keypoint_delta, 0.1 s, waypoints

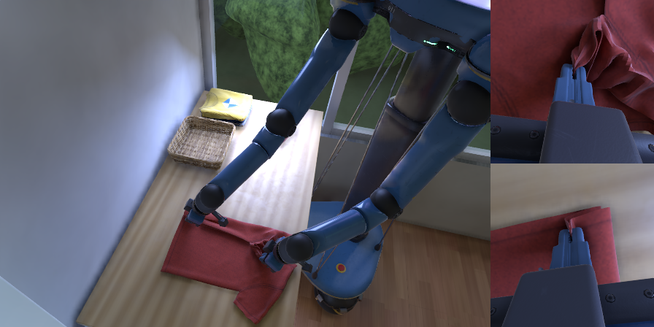R -166 1013 627, -40 89 20, 29 -9 95, 3. L 95 1013 478, -34 90 27, 57 -4 82, 3. Base. Camera 1036, 2 75 66, 100 -3 0

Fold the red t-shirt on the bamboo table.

R500500500497501490503500510 L499500501509499512492501488 B500500500
